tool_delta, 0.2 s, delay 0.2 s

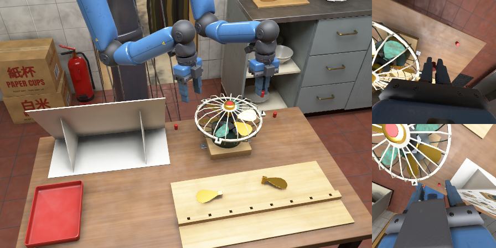R 12 703 943, 11 99 -10, -67 0 -74, 56. L 270 736 1005, 3 99 -12, 94 1 33, 13. Base. Camera 901, -1 67 75, 100 1 0

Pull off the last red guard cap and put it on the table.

R601459489497499524500 L487578593501499515487 B500500500
